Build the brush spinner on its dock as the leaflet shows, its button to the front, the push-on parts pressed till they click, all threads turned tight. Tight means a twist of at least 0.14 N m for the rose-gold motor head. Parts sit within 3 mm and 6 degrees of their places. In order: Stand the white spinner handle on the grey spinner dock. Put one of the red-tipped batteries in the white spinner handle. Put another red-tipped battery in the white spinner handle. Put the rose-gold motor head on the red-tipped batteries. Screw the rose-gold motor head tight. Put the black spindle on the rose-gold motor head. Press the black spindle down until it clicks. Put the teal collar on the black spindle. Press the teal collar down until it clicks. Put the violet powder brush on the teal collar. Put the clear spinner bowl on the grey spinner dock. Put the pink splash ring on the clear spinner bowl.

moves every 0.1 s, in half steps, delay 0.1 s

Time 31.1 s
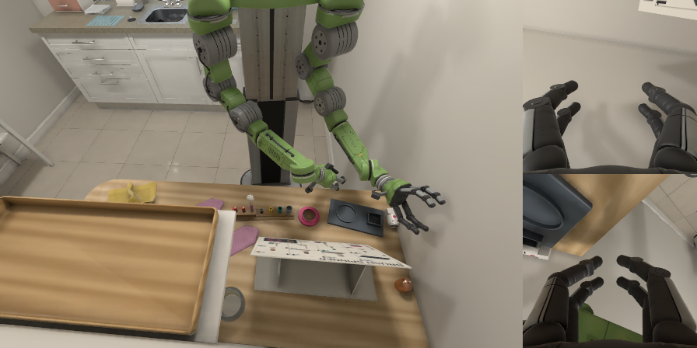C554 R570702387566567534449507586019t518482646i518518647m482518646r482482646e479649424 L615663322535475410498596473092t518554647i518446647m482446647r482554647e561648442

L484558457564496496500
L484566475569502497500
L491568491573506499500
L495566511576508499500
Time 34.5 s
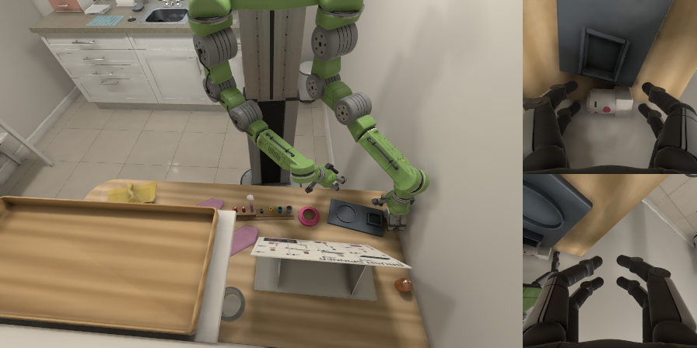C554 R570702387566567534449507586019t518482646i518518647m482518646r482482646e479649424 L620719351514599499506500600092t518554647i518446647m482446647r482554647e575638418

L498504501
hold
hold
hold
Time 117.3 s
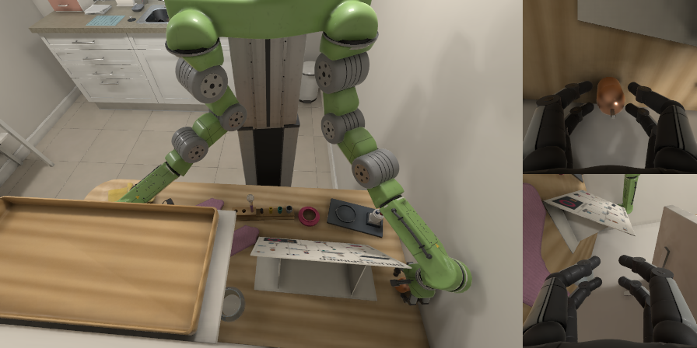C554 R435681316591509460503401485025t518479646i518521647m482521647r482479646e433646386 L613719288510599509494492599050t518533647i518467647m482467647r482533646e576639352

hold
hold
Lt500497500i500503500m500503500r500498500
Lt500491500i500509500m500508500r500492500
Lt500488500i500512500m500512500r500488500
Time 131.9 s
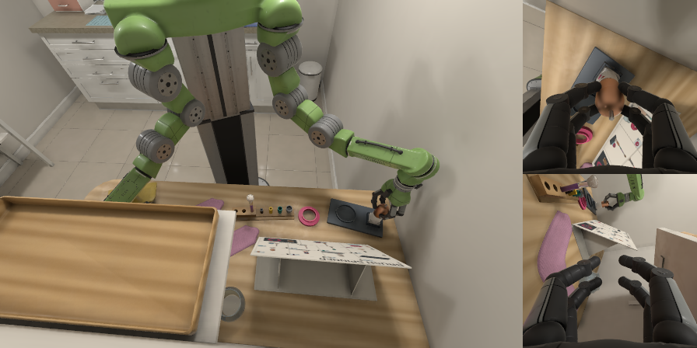C554 R421685322599509486507401486025t518479646i518521647m482521647r482479646e401650389 L605700349495600493527495404023t519519646i518480646m482480646r482520645e551651403

Lt500503500i500498500m500498500r500502500
Lt500509500i500492500m500492500r500509500
Lt500509500i500490500m500490500r500510501
Lr500507501
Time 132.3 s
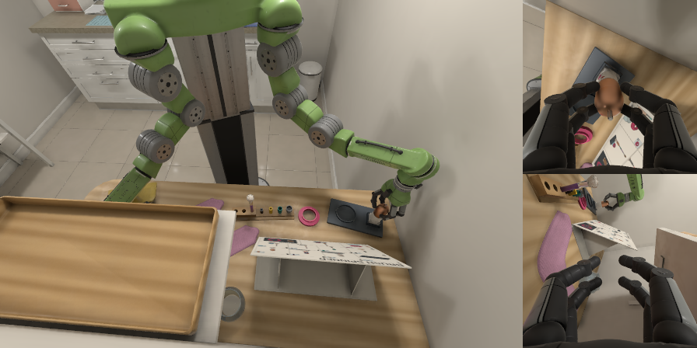C554 R421685322599509486507401486025t518479646i518521647m482521647r482479646e401650389 L605700349495600493527495404031t519524646i518476646m482477646r482523645e551651403

Lt500502501i500497501m500496501
Lm500499501
Li500501500
L500500503500490500500m500501500
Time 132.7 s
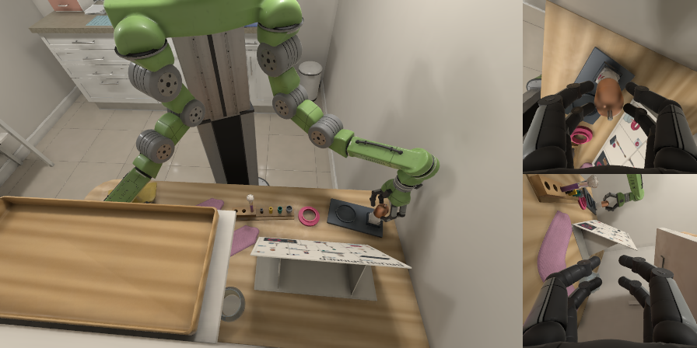C554 R421685322599509486507401486025t518479646i518521647m482521647r482479646e401650389 L605700349495600493527495404044t519530647i518469647m482469647r482530646e551651403

L500502503500468500500
L497502502500440500500
L497500502502414499500
L497498502503396498500
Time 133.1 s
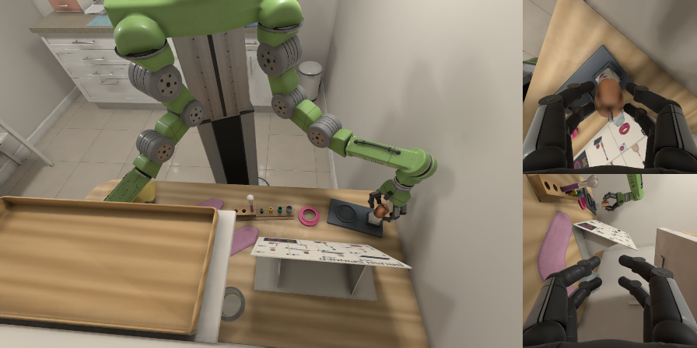C554 R421685322599509486507401486025t518479646i518521647m482521647r482479646e401650389 L605700349497600492555495417043t519530647i518470646m482470647r482530646e551651404

L497498502504390499500
L496498501503388500500
L499496498503388500500
L500498500502388503500
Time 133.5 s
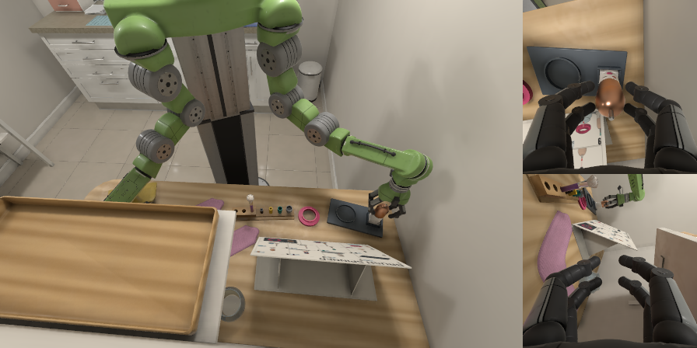C554 R421685322599509486507401486025t518479646i518521647m482521647r482479646e401650389 L605700349503600495598496482043t519530647i518470646m482470647r482530646e548649405

L500498500501388502500
L498498501501388502500
L498498501502390503500
L498496501501388504500
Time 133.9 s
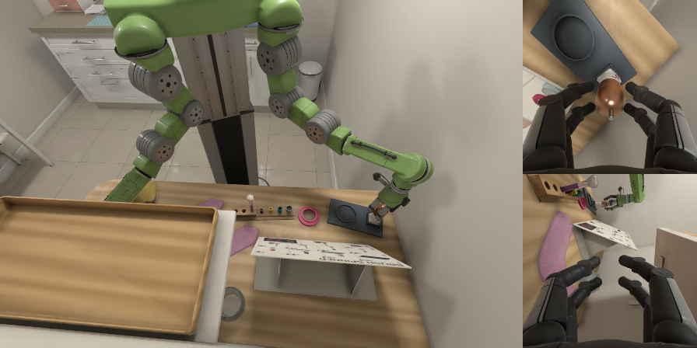C554 R421685322599509486507401486025t518479646i518521647m482521647r482479646e401650389 L605700349503600499581498559043t519530647i518470646m482470647r482530646e548645403

L500498503500388503500e508482494
L501498502498388501500
L501498502498388501500
L500498503498388501500
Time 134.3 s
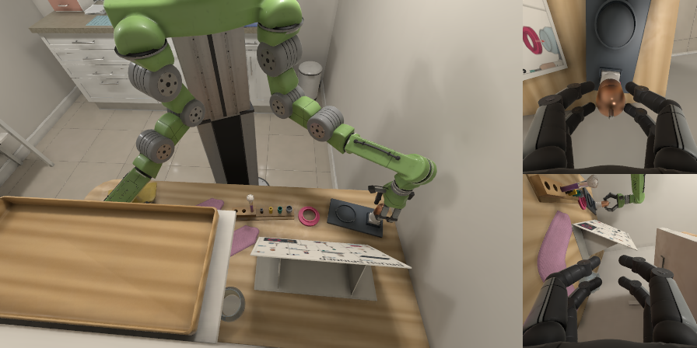C554 R421685322599509486507401486025t518479646i518521647m482521647r482479646e401650389 L605700349501600501513499599043t519530647i518470646m482470647r482530646e549641402

L498498501498388501500
L498498501500390500500e503488498
L500498503500390500500e503498498
L500498503500388500500
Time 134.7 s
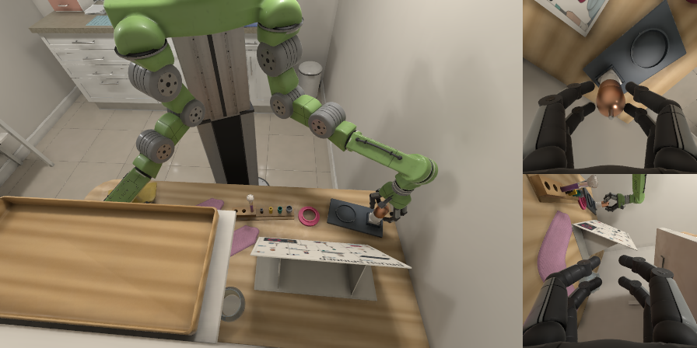C554 R421685322599509486507401486025t518479646i518521647m482521647r482479646e401650389 L605700349500600501437499578043t519530647i518470646m482470647r482530646e550637402

Re500498500 L500498503500388500500e502502499
L500498503500388500500
L500498503500388500500
L501496502499388498500
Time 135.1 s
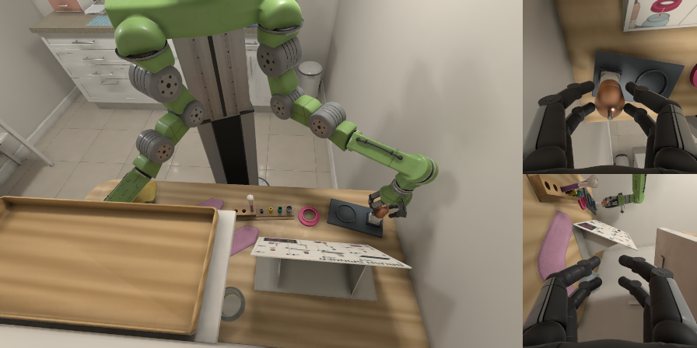C554 R421685322599509486507401486025t518479646i518521647m482521647r482479646e401650389 L605700349499600501400499508043t519530647i518470646m482470647r482530646e550637402

L500498503499390498500
L497500502500390500500
L498498501500388500500
L498498501500398500500
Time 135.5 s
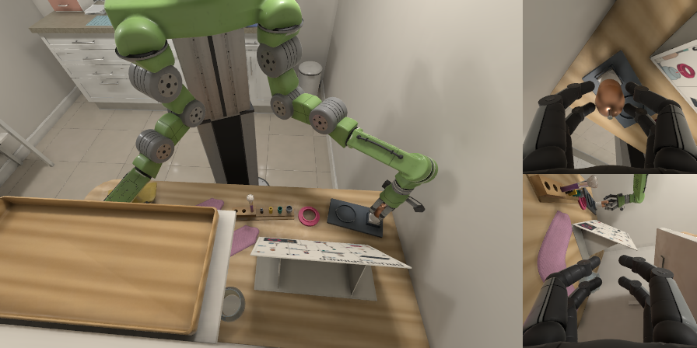C554 R421685322599509486507401486025t518479646i518521647m482521647r482479646e401650389 L605700349499600500426499433043t519530647i518470646m482470647r482530646e550632402

L500498503500420500500
L500500503500448500500
L500500503500476500500
hold
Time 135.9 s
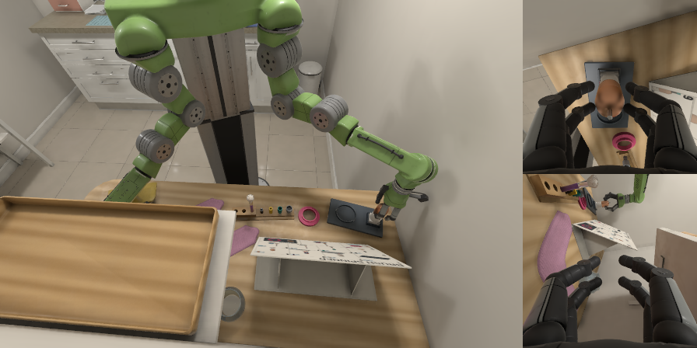C554 R421685322599509486507401486025t518479646i518521647m482521647r482479646e401650389 L605700349499600500468499405043t519530647i518470646m482470647r482530646e550630402

L498498501500500500500
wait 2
Lt500494500i500505500m500505500r500495500
Lt500489500i500510500m500511500r500490500
Lt500497499i500504499m500504499r500497499
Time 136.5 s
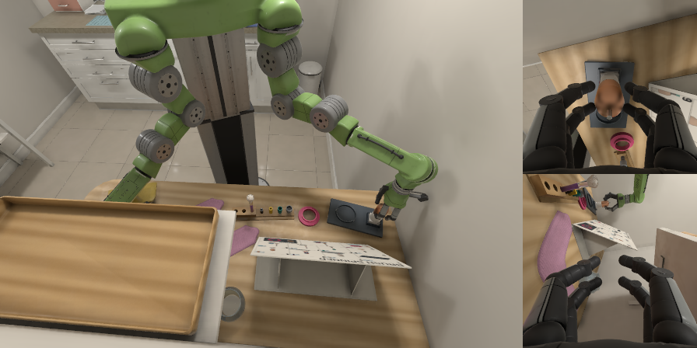C554 R421685322599509486507401486025t518479646i518521647m482521647r482479646e401650389 L605700349499600500469499405038t519526647i518472646m482472647r482527646e550630402

Lt500490497i500515496m500515496r500485496
Lt500496500i500503500m500503500r500497500
Lt500497501i500502501m500498501r500502501
Lt500495498i500509498m500510497r500491498
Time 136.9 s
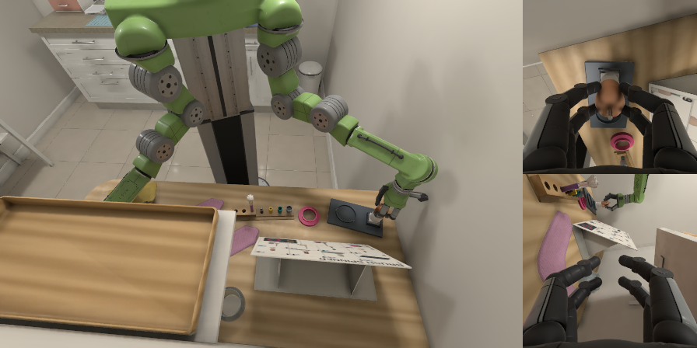C554 R421685322599509486507401486025t518479646i518521647m482521647r482479646e401650389 L605700349499600500469499405024t519519646i518480646m482479646r482521646e550630402

Lt500486493i500523490m500524490r500478491
Lt500485493i500523490m500525490r500477491
Li500521491m500522491
hold
hold
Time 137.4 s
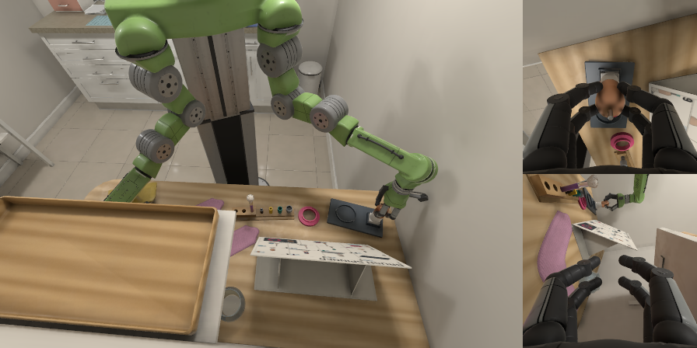C554 R421685322599509486507401486025t518479646i518521647m482521647r482479646e401650389 L605700349499600500469499405019t519517645i518482645m482481645r482519645e550630402

Li500521491m500522491r500478491
hold
Re500498500 L500498503500510500500t499486494i500522490m500524490r500477490e500512500
L500498503500530500500t499485493i500523489m500524489r500476489
L500498503500556500500i500524489m500525489r500475489
L498498501500584500500t499484493
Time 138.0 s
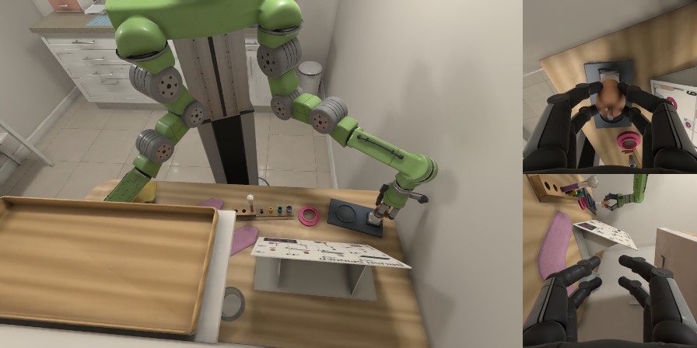C554 R421685322599509486507401486025t518479646i518521647m482521647r482479646e401650389 L605700349499600500455500411019t519517645i518483645m482482645r482519645e550632402

L498498501500602500500t499483493i500526488m500527487r500473488
L498498501499610498500t499481491i500529485m500530485r500470485
L498498501499610498500
L498498501500610500500
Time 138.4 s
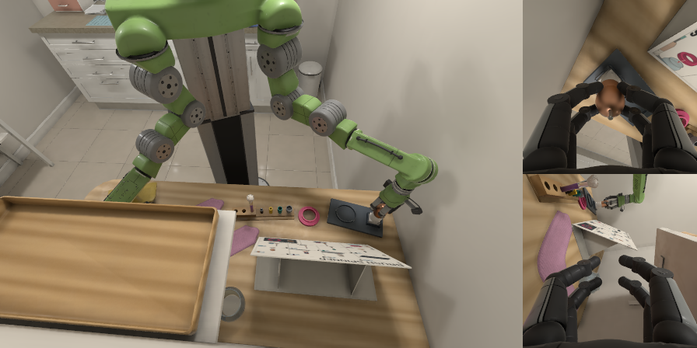C554 R421685322599509486507401486025t518479646i518521647m482521647r482479646e401650389 L605700349500600500407500463018t519517645i518483645m482482645r482519645e550634402

L500498500500610500500
L500500500498610501500
L498500501498608501500
L498500501500608500500
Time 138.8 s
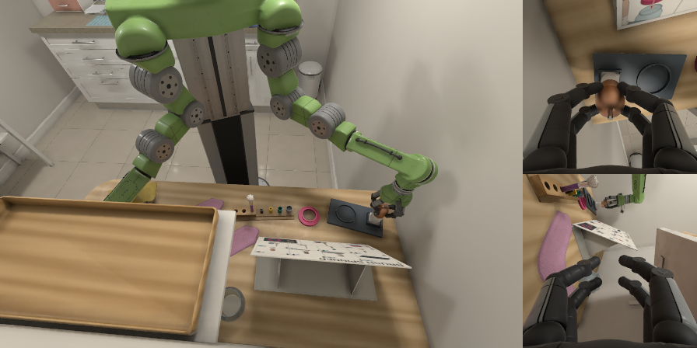C554 R421685322599509486507401486025t518479646i518521647m482521647r482479646e401650389 L605700349500600500409499541018t519517645i518483645m482482645r482519645e550638402

L498500501500610500500
L498500501500610500500
L500500500500608500500
L498500501500608500500
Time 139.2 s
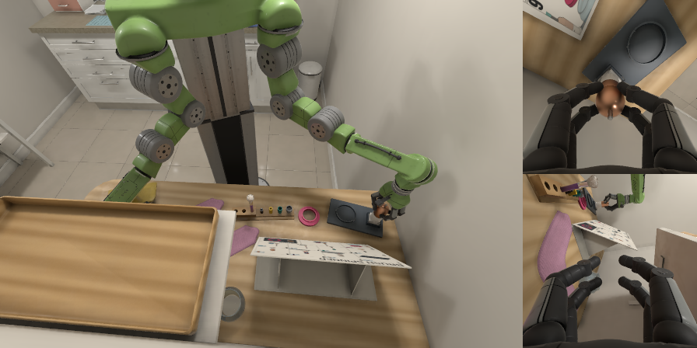C554 R421685322599509486507401486025t518479646i518521647m482521647r482479646e401650389 L605700349500600501465499594018t519517645i518483645m482482645r482519645e550641402

L498500501500608500500
L498500501500610500500
L498500501500610500500
L498500501500608500500
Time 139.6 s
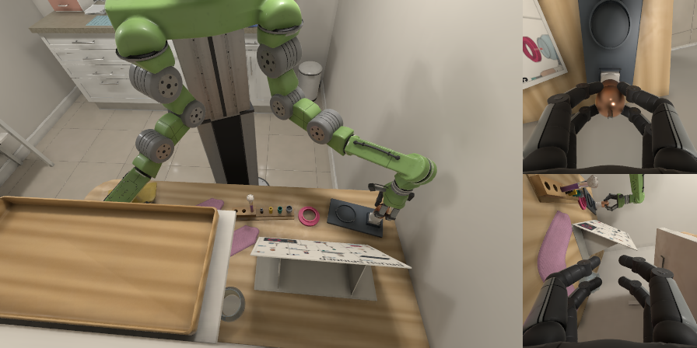C554 R421685322599509486507401486025t518479646i518521647m482521647r482479646e401650389 L605700349501600501542499591018t519517645i518483645m482482645r482519645e549644402

L498500501500608500500
L498500501501610502500
L501500502501610502500
L501500502500608500500
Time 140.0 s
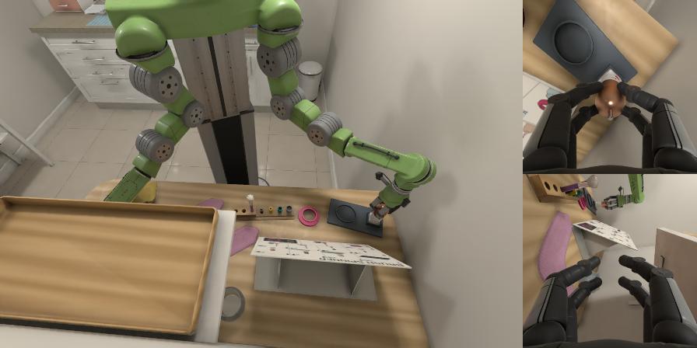C554 R421685322599509486507401486025t518479646i518521647m482521647r482479646e401650389 L605700349501600500594499534018t519517645i518483645m482482645r482519645e550647402

L500500503498608501500
L497500502500608500500
L498500501500610500500i501529485m501530484r501470486
L500500503500610500500
